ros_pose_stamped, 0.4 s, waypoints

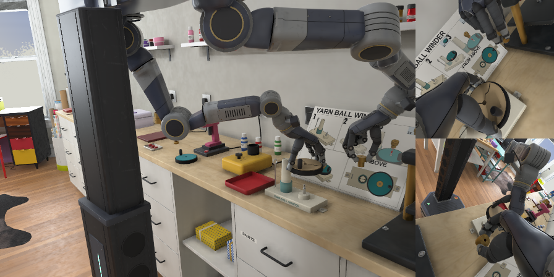R 497 -331 193, 0 0 -100, -48 88 0, 19, tips 15 31 124, 23 63 125, 6 66 125, -10 43 56, -22 42 51. L 469 -167 142, 0 0 -100, -88 48 0, 96, tips 16 13 123, 22 -106 124, 4 -105 125, -13 -101 122, -27 -97 106. Base. Camera -427 -718 522, 64 73 -26, 74 -67 -6
right_pose: {position: {x: 0.4975, y: -0.3307, z: 0.1927}, orientation: {x: 0.247, y: -0.969, z: 0.000, w: 0.001}}
right_gripper: {position: 0.0185}
right_thumb: {thumb_x: 0.0149, thumb_y: 0.0309, thumb_z: 0.1239}
right_index: {index_x: 0.0233, index_y: 0.0629, index_z: 0.1247}
right_middle: {middle_x: 0.0062, middle_y: 0.0658, middle_z: 0.1247}
right_ring: {ring_x: -0.0104, ring_y: 0.0433, ring_z: 0.0557}
right_little: {little_x: -0.0220, little_y: 0.0416, little_z: 0.0507}
left_pose: {position: {x: 0.4695, y: -0.1671, z: 0.1415}, orientation: {x: 0.510, y: -0.860, z: 0.000, w: 0.001}}
left_gripper: {position: 0.0960}
left_thumb: {thumb_x: 0.0156, thumb_y: 0.0131, thumb_z: 0.1227}
left_index: {index_x: 0.0221, index_y: -0.1062, index_z: 0.1241}
left_middle: {middle_x: 0.0038, middle_y: -0.1049, middle_z: 0.1254}
left_ring: {ring_x: -0.0127, ring_y: -0.1008, ring_z: 0.1220}
left_little: {little_x: -0.0274, little_y: -0.0971, little_z: 0.1061}
base: {forward: 0.0000, left: 0.0000, turn_left: 0.000}

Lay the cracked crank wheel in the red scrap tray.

right_pose: {position: {x: 0.4964, y: -0.3308, z: 0.1920}, orientation: {x: 0.248, y: -0.969, z: 0.000, w: 0.001}}
right_gripper: {position: 0.0035}
right_thumb: {thumb_x: 0.0159, thumb_y: 0.0452, thumb_z: 0.1194}
right_index: {index_x: 0.0226, index_y: 0.0582, index_z: 0.1239}
right_middle: {middle_x: 0.0058, middle_y: 0.0567, middle_z: 0.1215}
right_ring: {ring_x: -0.0102, ring_y: 0.0428, ring_z: 0.0558}
right_little: {little_x: -0.0216, little_y: 0.0416, little_z: 0.0507}
left_pose: {position: {x: 0.4667, y: -0.1106, z: 0.1815}, orientation: {x: 0.612, y: -0.791, z: -0.003, w: 0.002}}
left_gripper: {position: 0.0886}
left_thumb: {thumb_x: 0.0146, thumb_y: -0.0449, thumb_z: 0.1226}
left_index: {index_x: 0.0191, index_y: -0.0732, index_z: 0.1291}
left_middle: {middle_x: 0.0048, middle_y: -0.0869, middle_z: 0.1254}
left_ring: {ring_x: -0.0117, ring_y: -0.0933, ring_z: 0.1232}
left_little: {little_x: -0.0277, little_y: -0.0986, little_z: 0.1058}
base: {forward: 0.0008, left: -0.0002, turn_left: 0.000}
